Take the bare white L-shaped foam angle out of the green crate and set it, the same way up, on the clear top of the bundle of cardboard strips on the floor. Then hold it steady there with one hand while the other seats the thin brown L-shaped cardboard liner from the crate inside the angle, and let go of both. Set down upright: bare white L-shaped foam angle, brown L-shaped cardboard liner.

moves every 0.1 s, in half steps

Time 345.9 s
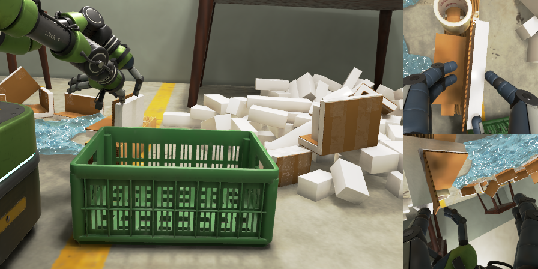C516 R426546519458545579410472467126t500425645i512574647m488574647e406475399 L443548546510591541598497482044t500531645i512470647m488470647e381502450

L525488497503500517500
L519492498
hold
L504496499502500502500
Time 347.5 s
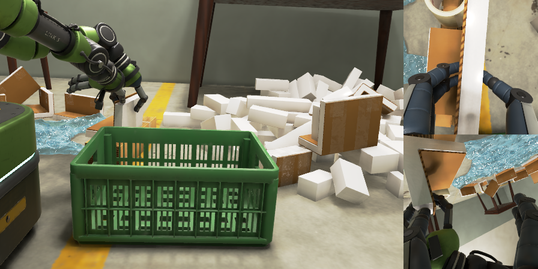C516 R426546519457545579410472467126t500425645i512574647m488574647e406475399 L445561546501590543598507483025t500521644i512479646m488479646e383502452

hold
Lt500493498i500506499m500505499
L500498500m500505499
Lt500493498
Lm500505499
Lt500494499i500504499m500504499
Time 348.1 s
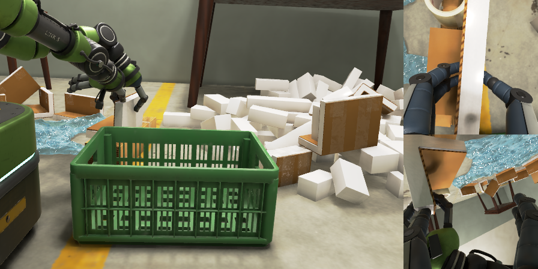C516 R427546519458545579410473467126t500425646i512574647m488574647e406475399 L445561546501590543598507483024t500520644i512480646m488480646e383502452

Lt500498500i500502500m500501500
R496500497 Lt500501500i500499500m500499500
Lt500502500i500498500m500498500
Rt500499500 Lt500503500i500497500m500497500
Lt500504500i500496500m500496500
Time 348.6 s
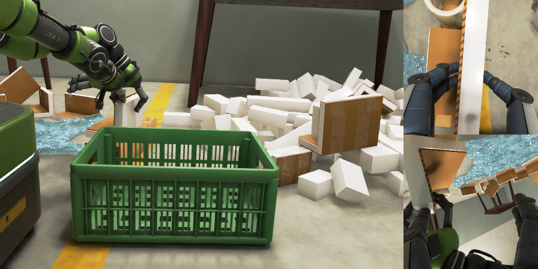C516 R427546519458545579410473467126t500425645i512574647m488574647e406475398 L445561546501590543598507483028t500523645i512477646m488477646e383502452

Lt500513500i500488500m500488500
Lt500520500i500480500m500480500
Lt500526500i500475500m500474500
Lt500527501i500473500m500472500
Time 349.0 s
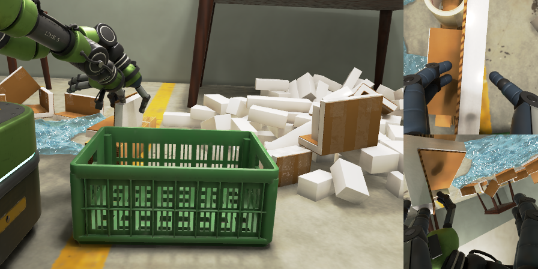C516 R426546519458545579410473467126t500424646i512574647m488574647e406475398 L445561546501590543598507483068t500543645i512458647m488458647e383502452

Lt500527501i500473500m500476501
Lt500520501i500481501m500477500
Rt500501500 Lt500514499i500486499
Lt500507499i500493499
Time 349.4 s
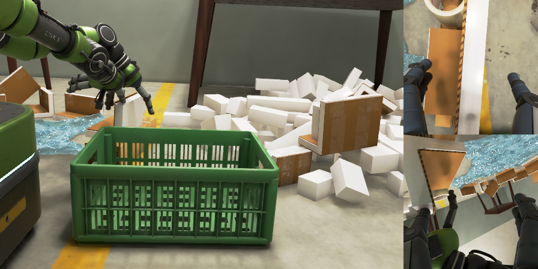C516 R426546519457545579410472467126t500424646i512574647m488574647e406475399 L445561546501590543598507483126t500572646i512430647m488428647e383502452

hold
Li500498500
hold
R498496500t500501500 L498498498
R498492498
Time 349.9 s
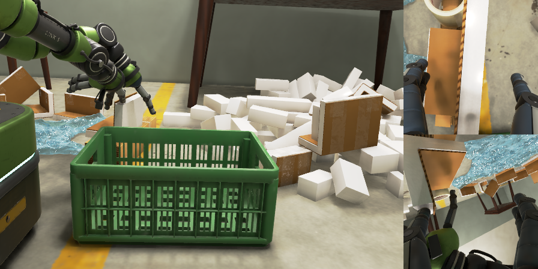C516 R426546519457545579410472467126t500425645i512574647m488574647e406475398 L445561546501590543598507483126t500575645i512426647m488426647e383502452

R498484498 L499498496
R499474496 L500498492
R497460493 L497496485
R498454489t500499500 L496496481
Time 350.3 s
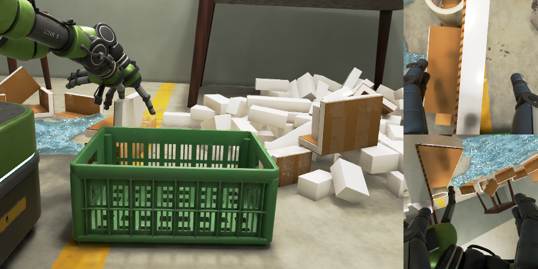C516 R426542518457545578410472467126t500426645i512574647m488574647e405479395 L445561545501590543598507483126t500575645i512426647m488426647e382502451

R498460491
hold
hold
hold
